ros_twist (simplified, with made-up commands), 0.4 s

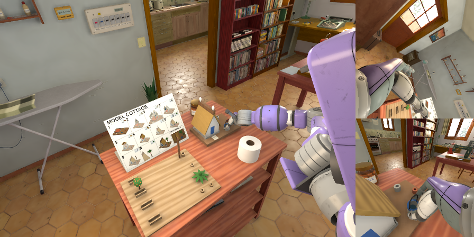R 204 -727 855, 44 -22 -87, -45 -89 0, 19, tips 14 23 124, 15 68 125, 7 45 63, -10 43 55. L 481 96 1269, 29 -95 -5, -90 -29 31, 96, tips 15 12 123, 21 -106 124, 4 -106 125, -13 -107 122. Base. Camera 379 162 1597, 10 -79 -61, -100 -7 -7

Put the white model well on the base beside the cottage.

right_twist: {linear: {x: 0.000, y: 0.001, z: 0.003}, angular: {x: 0.00, y: 0.00, z: 0.00}}
right_gripper: {position: 0.024}
right_thumb: {thumb_x: -0.003, thumb_y: -0.034, thumb_z: 0.005}
right_index: {index_x: -0.003, index_y: 0.033, index_z: 0.006}
right_middle: {middle_x: 0.000, middle_y: 0.000, middle_z: 0.000}
right_ring: {ring_x: 0.000, ring_y: 0.000, ring_z: 0.000}
left_twist: {linear: {x: 0.000, y: 0.000, z: 0.000}, angular: {x: 0.00, y: 0.00, z: 0.00}}
left_gripper: {position: 0.096}
left_thumb: {thumb_x: 0.000, thumb_y: 0.000, thumb_z: 0.000}
left_index: {index_x: 0.000, index_y: 0.000, index_z: 0.000}
left_middle: {middle_x: 0.000, middle_y: 0.000, middle_z: 0.000}
left_ring: {ring_x: 0.000, ring_y: 0.000, ring_z: 0.000}
cmd_vel: {linear: {x: 0.000, y: 0.000}, angular: {z: 0.000}}
